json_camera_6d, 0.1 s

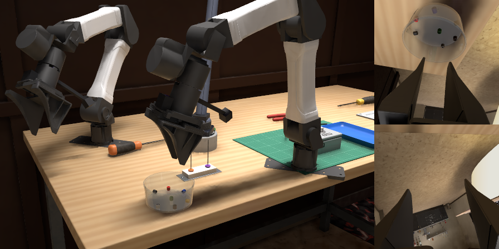R -343 13 901, -17 91 -37, 84 -7 -54, 75. L -15 68 785, -37 92 11, 48 29 -83, 32. Camera 402, 0 -95 -30
{"right": {"position": [-0.343, 0.013, 0.901], "rotation": [0.522, 0.401, 0.753, 0.836, -0.067, -0.544], "gripper": 0.075}, "left": {"position": [-0.015, 0.068, 0.785], "rotation": [0.797, 0.253, 0.549, 0.479, 0.288, -0.829], "gripper": 0.032}}

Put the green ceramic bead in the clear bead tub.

{"right": {"position": [-0.343, 0.013, 0.901], "rotation": [0.522, 0.401, 0.753, 0.837, -0.068, -0.544], "gripper": 0.075}, "left": {"position": [-0.004, 0.044, 0.784], "rotation": [0.798, 0.251, 0.548, 0.479, 0.288, -0.829], "gripper": 0.032}}
